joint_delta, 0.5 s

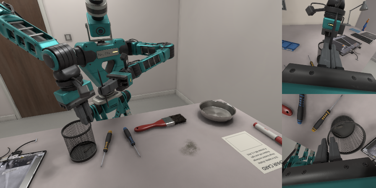R joints -28 134 12 100 -45 63 8, 429 -348 112, -1 12 -99, 11 -99 -12, 9. L joints 88 6 -99 98 -18 -15 -74, 408 -255 179, 21 -97 -9, -98 -22 0, 5. Torso joints 140. Camera 846 -504 369, -64 65 -41, 73 68 -7

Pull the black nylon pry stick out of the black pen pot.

R505506505503506504506501
